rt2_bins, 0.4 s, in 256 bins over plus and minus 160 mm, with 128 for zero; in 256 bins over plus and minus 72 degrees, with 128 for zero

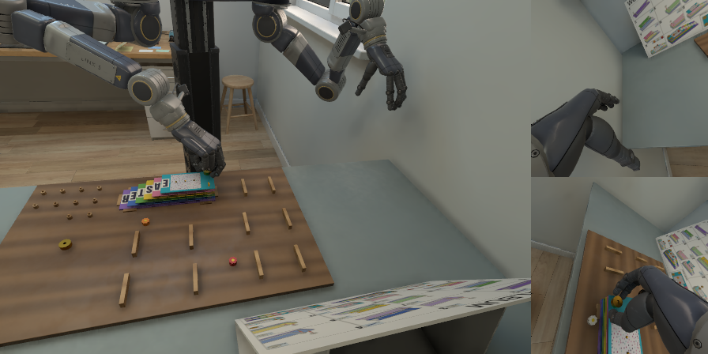R 433 -143 871, 0 -1 -100, 64 77 -1, 25, tips 15 27 124, 24 67 125, 6 68 126, -10 40 66, -21 39 60. L 495 337 1032, 4 1 -100, -99 -10 -4, 96, tips 15 12 123, 21 -106 124, 4 -106 125, -13 -107 122, -28 -104 102. Base. Camera 1000 -305 1311, -67 41 -62, 47 88 8

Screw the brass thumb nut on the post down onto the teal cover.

0 128 127 129 128 128 180 187 128 128 128 128 128 128 128 128 128 128 128 128 128 128 128 128 128 128 128 128 128 0 128 128 128 128 128 128 128 128 128 128 128 128 128 128 128 128 128 128
